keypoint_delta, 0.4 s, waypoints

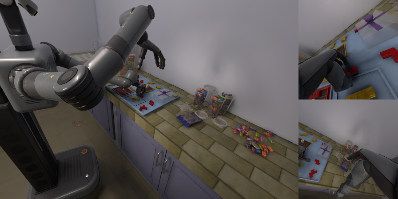R 19 226 663, 1 100 1, 90 -1 44, 96, tips 17 -11 123, 29 104 124, 6 105 125, -18 105 121. L -27 574 956, -1 100 1, -56 0 -83, 4, tips 17 -31 108, 25 -58 110, 6 -44 67, -13 -42 60. Base. Camera 1345, 4 54 84, 100 -8 0

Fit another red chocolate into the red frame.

R500500500t500500501i500500500m500499500r500500500 L487456509499501504498501494t501491496i499509495m500499496r500499497
